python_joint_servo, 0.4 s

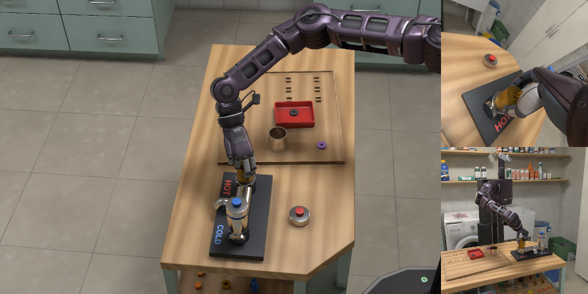R joints 80 56 -104 67 134 -64 -93, 500 -288 105, 0 0 -100, 6 100 0, 35, tips 12 15 104, 20 62 105, 5 63 105, -8 33 52, -17 33 47. Torso joints 763. Base. Camera 885 755 1319, -21 -67 -72, -93 35 -6
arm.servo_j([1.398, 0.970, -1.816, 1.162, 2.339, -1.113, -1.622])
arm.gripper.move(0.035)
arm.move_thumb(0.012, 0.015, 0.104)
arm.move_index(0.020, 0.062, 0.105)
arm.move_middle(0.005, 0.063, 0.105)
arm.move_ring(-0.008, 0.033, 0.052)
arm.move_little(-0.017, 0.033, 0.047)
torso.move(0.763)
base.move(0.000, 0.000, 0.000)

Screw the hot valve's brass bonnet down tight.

arm.servo_j([1.579, 1.150, -2.072, 1.586, 1.997, -0.505, -0.662])
arm.gripper.move(0.020)
arm.move_thumb(0.014, 0.033, 0.101)
arm.move_index(0.019, 0.052, 0.103)
arm.move_middle(0.005, 0.053, 0.103)
arm.move_ring(-0.008, 0.033, 0.050)
arm.move_little(-0.017, 0.033, 0.045)
torso.move(0.760)
